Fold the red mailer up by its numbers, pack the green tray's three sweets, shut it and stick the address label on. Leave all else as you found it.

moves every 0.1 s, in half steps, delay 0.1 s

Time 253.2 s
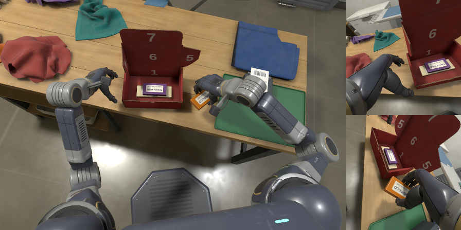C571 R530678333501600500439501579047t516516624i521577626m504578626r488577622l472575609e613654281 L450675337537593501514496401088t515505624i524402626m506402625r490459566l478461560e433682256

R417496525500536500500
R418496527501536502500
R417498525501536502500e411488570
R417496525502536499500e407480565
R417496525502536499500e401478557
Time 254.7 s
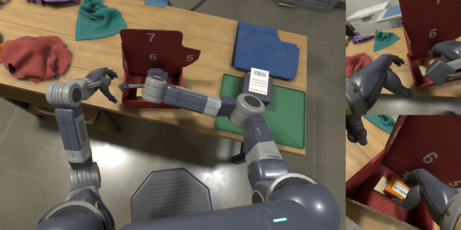C571 R486692347500600500501500600047t516516624i521577626m504578626r488577622l472575609e563652307 L450675337537593501514496401088t515505624i524402626m506402625r490459566l478461560e432682256

Rt500499500i500501500m500501500r500501500l500501500
Rt500498500i500502500m500503500r500503500l500503500
Rt500497500i500504500m500504500r500504500l500504500
Rt500496500i500504500m500504500r500505500l500505500
Rt500495500i500506500m500505500r500506500l501508500
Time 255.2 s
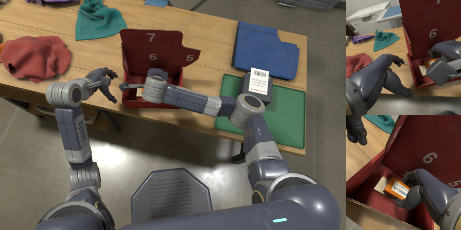C571 R486692347500600500500500600055t516512624i521581626m504582626r488581622l472579609e563652307 L449675337537593501514496401088t515505624i524402626m506402625r490459566l478461560e432682256

Rt500497500i500504500
hold
Rl500502500
hold
Rl500501500
Rl500501500
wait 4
R504498498
hold
R504500498
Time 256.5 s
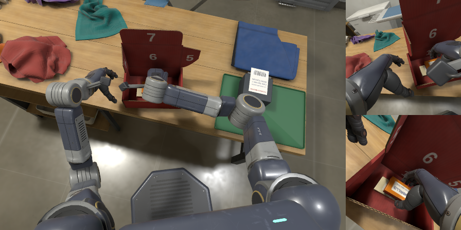C571 R486692347500600500500500600062t516508624i521585626m504585626r488586622l473587609e563652307 L449675337537593501514496401088t515505624i524402626m506402625r490459566l478461560e432682256

hold
hold
R502464499
R508432498 L503498503500502500500
R537432494500498509500 L511498533500510500500
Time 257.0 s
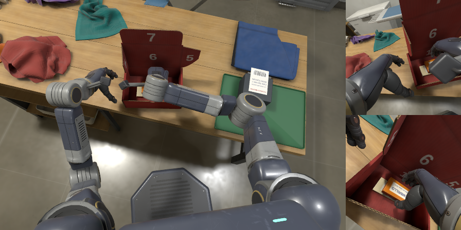C571 R487685347500600500500500600062t516508624i521585626m504585626r488586622l473587609e563650308 L450675337537593501514495401088t515505624i524402626m506402625r490459566l478461560e432682256

R571450492498496519500t499504500i500497500m500496500r500496500l500497500e586508487 L518496558502518499500
R598468492496494526500e616526464 L516496543
R608478490496492528500i500497500e623540441
R610482487496492528500t500504500e614546423 L502498499501500502500
R609482487496492528500t500501500e601546409
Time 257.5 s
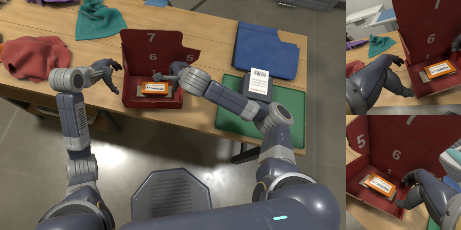C571 R510676345477597496494503600054t515513624i521582626m504581626r488582622l473584609e592657296 L452674346537593498506496400088t515505624i524401626m506402625r490459566l478461560e431678262

R608484490496492530500e584544400
R607484497496494530500t500499500e567538401 L499500498
R592484519496492530500
R575482543495492533500
R552482569496492535500
